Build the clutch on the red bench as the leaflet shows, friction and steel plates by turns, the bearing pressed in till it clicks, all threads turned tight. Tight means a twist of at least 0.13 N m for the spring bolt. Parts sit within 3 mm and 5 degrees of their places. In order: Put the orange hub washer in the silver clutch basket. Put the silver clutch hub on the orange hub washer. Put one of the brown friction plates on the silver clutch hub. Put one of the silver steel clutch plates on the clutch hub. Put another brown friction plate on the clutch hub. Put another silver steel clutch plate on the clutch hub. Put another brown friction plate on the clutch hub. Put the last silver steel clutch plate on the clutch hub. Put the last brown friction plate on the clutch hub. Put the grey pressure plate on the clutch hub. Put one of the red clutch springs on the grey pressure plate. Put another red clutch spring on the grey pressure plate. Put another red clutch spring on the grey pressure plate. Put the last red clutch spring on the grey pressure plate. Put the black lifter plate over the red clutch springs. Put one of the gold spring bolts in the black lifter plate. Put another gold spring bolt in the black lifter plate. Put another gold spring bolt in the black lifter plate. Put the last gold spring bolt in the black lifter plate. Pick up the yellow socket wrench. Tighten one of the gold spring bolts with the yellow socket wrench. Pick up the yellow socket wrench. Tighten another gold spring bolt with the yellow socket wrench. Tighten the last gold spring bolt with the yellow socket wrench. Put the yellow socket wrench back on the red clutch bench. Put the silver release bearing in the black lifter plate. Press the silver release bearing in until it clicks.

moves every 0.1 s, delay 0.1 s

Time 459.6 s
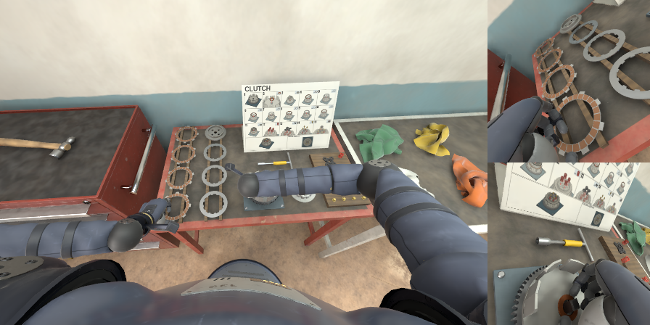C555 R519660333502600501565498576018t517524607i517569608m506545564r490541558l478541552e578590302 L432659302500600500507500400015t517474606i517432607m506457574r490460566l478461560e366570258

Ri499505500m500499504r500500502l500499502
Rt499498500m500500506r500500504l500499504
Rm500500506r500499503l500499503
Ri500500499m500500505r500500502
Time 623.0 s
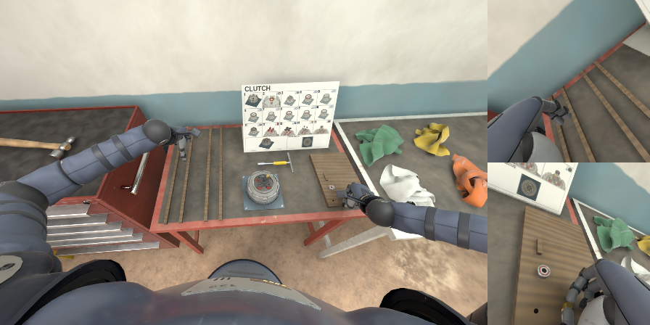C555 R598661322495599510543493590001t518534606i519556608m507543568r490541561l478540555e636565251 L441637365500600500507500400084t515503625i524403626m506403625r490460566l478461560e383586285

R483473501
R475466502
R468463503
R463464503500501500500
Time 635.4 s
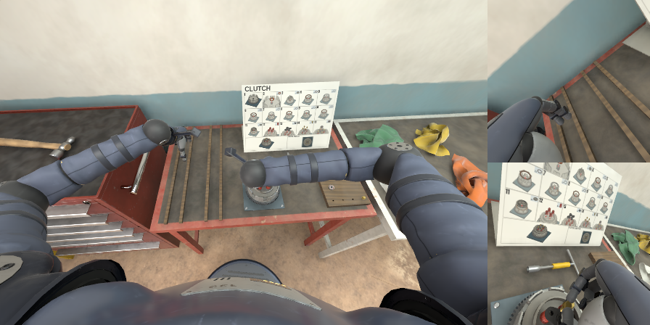C555 R516642336496599511565495575001t518534606i519556608m507543568r490541561l479540555e580581306 L441637365500600500507500400084t515503625i524403626m506403625r490460566l478461560e383586285

hold
hold
hold
hold
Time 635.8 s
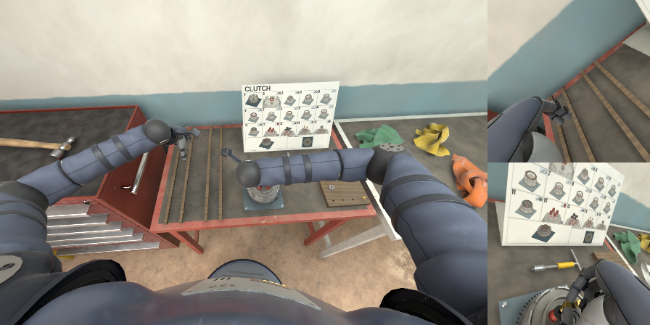C555 R515643337496599511565495575001t518534606i519556608m507543568r490541561l479540555e579581306 L441637365500600500507500400084t515503625i524403626m506403625r490460566l478461560e383586285

R500502499500500501500
R500504498
R500505499
R500505500
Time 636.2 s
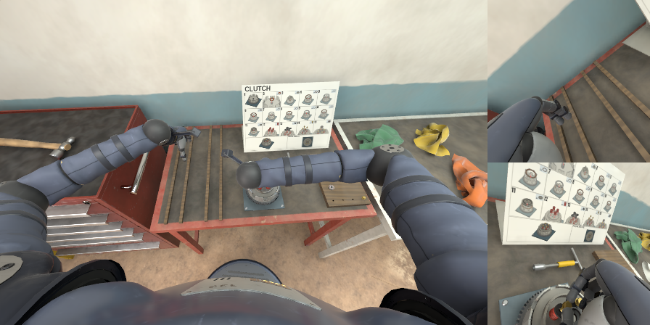C555 R515644336495599511565495575001t518534606i519556608m507543568r490541561l479540555e580582306 L441637365500600500507500400084t515503625i524403626m506403625r490460566l478461560e383586285

R500505500
R500505500
R500503500
hold
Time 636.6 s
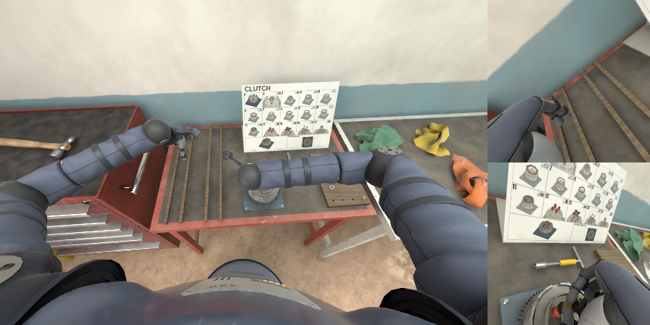C555 R515646336495599511565495576001t518534606i519556608m507543568r490541561l479540555e580583305 L441637365500600500507500400084t515503625i524403626m506403625r490460566l478461560e383586285

hold
Rt500501500i500497499
Rt499500500i500499500
Rt500498500i500502500
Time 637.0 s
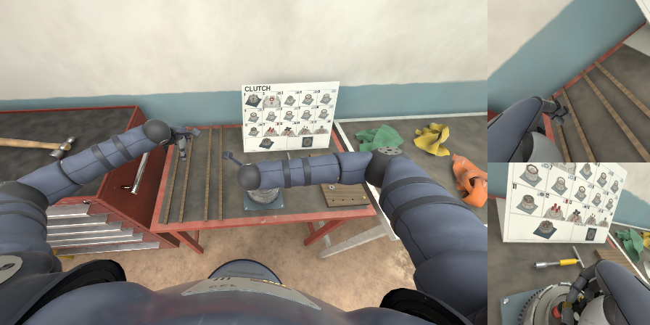C555 R515646336495599511565495575001t518534606i519556608m507543568r490541561l479540555e580583305 L441637365500600500507500400084t515503625i524403626m506403625r490460566l478461560e383586285

Rt500497501i500503500
Rt501496500i500505500
Rt500496500i499507500m500500502r500500501l500500501
Rt500498500m500500504r500500502l500500502
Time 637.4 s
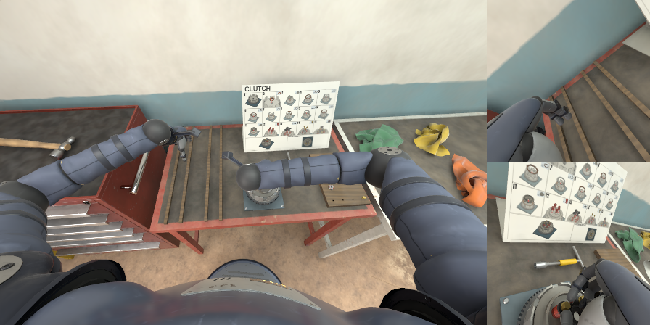C555 R515646336495599511565495575008t518530606i519562608m507543569r490541561l479540555e579583305 L441637365500600500507500400084t515503625i524403626m506403625r490460566l478461560e383586285

Rm500500504
Rm499500503r500500502l500500502
Rr499500502
R502495499m500500501
R507485499500499500500m500500501r500500502l500499501e508489502
